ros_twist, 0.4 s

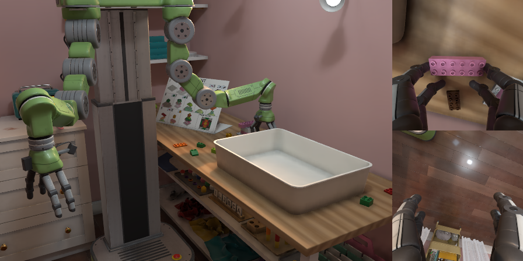R 587 -436 158, 0 0 -100, 94 35 0, 126, tips 18 -74 147, 18 74 147, -18 74 147, -18 -74 147. L 175 604 27, 0 1 -100, -94 -34 0, 90, tips 19 52 147, 18 -54 147, -18 -31 146, -18 31 146. Base. Camera 1541 -514 627, -84 45 -30, 48 88 -1

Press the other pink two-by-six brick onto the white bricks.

right_twist: {linear: {x: 0.000, y: 0.000, z: 0.000}, angular: {x: 0.00, y: 0.00, z: 0.00}}
right_gripper: {position: 0.126}
right_thumb: {thumb_x: 0.000, thumb_y: 0.000, thumb_z: 0.000}
right_index: {index_x: 0.000, index_y: 0.000, index_z: 0.000}
right_middle: {middle_x: 0.000, middle_y: 0.000, middle_z: 0.000}
right_ring: {ring_x: 0.000, ring_y: 0.000, ring_z: 0.000}
left_twist: {linear: {x: -0.001, y: 0.000, z: 0.067}, angular: {x: 0.00, y: 0.00, z: 0.00}}
left_gripper: {position: 0.076}
left_thumb: {thumb_x: 0.000, thumb_y: 0.013, thumb_z: -0.001}
left_index: {index_x: 0.000, index_y: -0.023, index_z: -0.001}
left_middle: {middle_x: 0.000, middle_y: -0.025, middle_z: 0.002}
left_ring: {ring_x: 0.000, ring_y: 0.025, ring_z: 0.000}
cmd_vel: {linear: {x: 0.000, y: 0.000}, angular: {z: 0.000}}
